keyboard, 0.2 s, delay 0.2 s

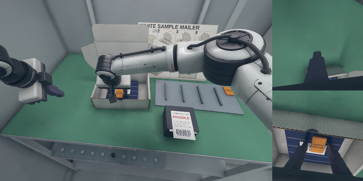R -85 467 410, 1 91 41, -100 0 3, 54. L -313 384 328, -2 91 42, -26 -41 88, 0. Base. Head 0 48. Camera 1372, 0 74 67, 100 0 0

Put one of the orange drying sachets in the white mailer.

R> d2 r27 s1 L> d8 r14 w43 k3 e6 l5 z40
